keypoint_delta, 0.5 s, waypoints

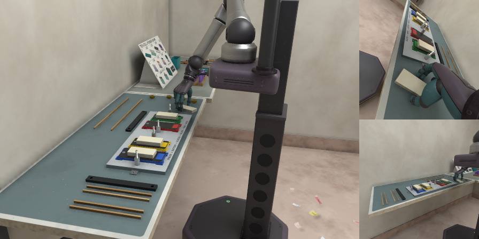R 31 556 1495, 0 100 -1, -59 -1 -81, 56, tips 15 11 124, 24 82 126, 6 82 125, -10 41 66, -22 39 59. Base. Camera 573, 0 39 92, 100 -1 0

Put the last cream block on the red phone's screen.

R500500500490500486510500514t500508500i500490500m500490500l500500500 B500500500
